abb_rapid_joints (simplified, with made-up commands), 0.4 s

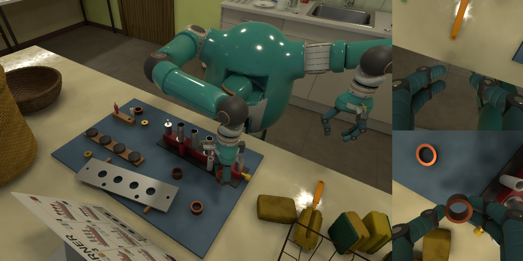R joints 106 28 -73 70 -85 93 43, 522 15 106, 1 0 -100, -93 -36 -1, 27, tips 0 -23 145, 12 22 146, -12 22 146. L joints 126 103 -94 130 -64 92 -37, 319 314 191, 0 0 -100, 3 -100 0, 32, tips 0 25 145, 12 -24 147, -12 -24 147. Torso joints 468. Base. Camera 970 66 683, -71 -21 -67, -31 95 2
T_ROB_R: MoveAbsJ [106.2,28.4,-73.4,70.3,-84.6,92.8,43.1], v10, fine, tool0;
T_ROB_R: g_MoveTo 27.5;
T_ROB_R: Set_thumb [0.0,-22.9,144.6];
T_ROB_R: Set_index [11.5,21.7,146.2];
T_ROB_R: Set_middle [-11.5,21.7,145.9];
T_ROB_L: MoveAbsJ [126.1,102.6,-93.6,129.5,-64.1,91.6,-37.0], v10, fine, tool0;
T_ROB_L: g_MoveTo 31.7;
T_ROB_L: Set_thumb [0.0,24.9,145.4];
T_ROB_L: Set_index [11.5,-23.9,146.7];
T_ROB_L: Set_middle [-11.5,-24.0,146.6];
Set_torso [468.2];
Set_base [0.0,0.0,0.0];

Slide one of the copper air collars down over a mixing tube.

T_ROB_R: MoveAbsJ [109.7,35.4,-69.4,86.1,-79.1,97.3,54.1], v300, fine, tool0;
T_ROB_R: g_MoveTo 12.8;
T_ROB_R: Set_thumb [0.0,-12.2,141.0];
T_ROB_R: Set_index [11.5,12.0,143.3];
T_ROB_R: Set_middle [-11.5,13.4,143.3];
T_ROB_L: g_MoveTo 32.2;
T_ROB_L: Set_thumb [0.0,25.0,145.4];
T_ROB_L: Set_index [11.5,-24.3,146.6];
T_ROB_L: Set_middle [-11.5,-23.8,146.5];
Set_base [0.0,0.2,0.0];
